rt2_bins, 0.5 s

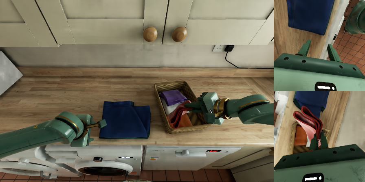R 399 -229 1173, 55 48 -69, 52 45 73, 10. L 327 204 1085, 37 0 -93, -93 0 -37, 57. Base. Head 0 46. Camera 100 -1 1583, 70 0 -72, 0 -100 0

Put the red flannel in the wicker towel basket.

0 128 128 128 128 128 128 243 128 128 128 128 128 128 123 128 121 128 128 128
